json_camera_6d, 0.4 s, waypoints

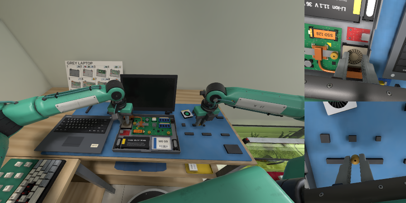R 263 121 565, -1 75 66, 99 -10 12, 17. L -154 110 567, 1 75 66, -100 -5 7, 25. Base. Camera 1333, 0 -75 -66
{"right": {"position": [0.263, 0.121, 0.565], "rotation": [-0.152, -0.657, 0.738, 0.988, -0.097, 0.118], "gripper": 0.017}, "left": {"position": [-0.154, 0.110, 0.567], "rotation": [-0.082, 0.657, -0.750, -0.997, -0.049, 0.066], "gripper": 0.025}, "base": [0.000, 0.000, 0.000]}

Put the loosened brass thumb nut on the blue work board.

{"right": {"position": [0.335, 0.139, 0.572], "rotation": [0.023, -0.663, 0.748, 1.000, 0.016, -0.017], "gripper": 0.000}, "left": {"position": [-0.124, 0.108, 0.578], "rotation": [-0.756, 0.438, -0.487, -0.655, -0.497, 0.569], "gripper": 0.025}, "base": [0.000, 0.000, 0.000]}
